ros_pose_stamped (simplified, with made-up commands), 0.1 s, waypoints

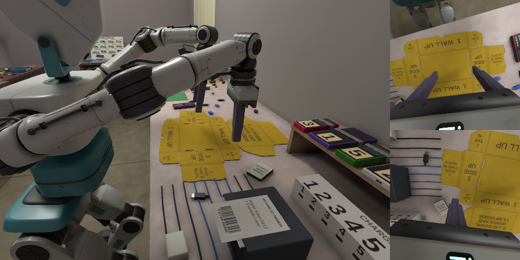R 581 -116 104, -1 0 -100, 1 100 0, 0. L 488 140 124, -15 0 -99, 1 100 0, 110. Camera 405 -637 405, 8 89 -46, 100 -10 -1
right_pose: {position: {x: 0.5805, y: -0.1160, z: 0.1042}, orientation: {x: -0.007, y: -1.000, z: 0.001, w: 0.003}}
right_gripper: {position: 0.0000}
left_pose: {position: {x: 0.4877, y: 0.1396, z: 0.1241}, orientation: {x: -0.007, y: -0.997, z: -0.001, w: 0.075}}
left_gripper: {position: 0.1100}

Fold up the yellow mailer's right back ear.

right_pose: {position: {x: 0.5803, y: -0.1158, z: 0.1050}, orientation: {x: 0.000, y: -1.000, z: 0.000, w: 0.000}}
right_gripper: {position: 0.0003}
left_pose: {position: {x: 0.5246, y: 0.1289, z: 0.1048}, orientation: {x: -0.007, y: -0.996, z: 0.000, w: 0.083}}
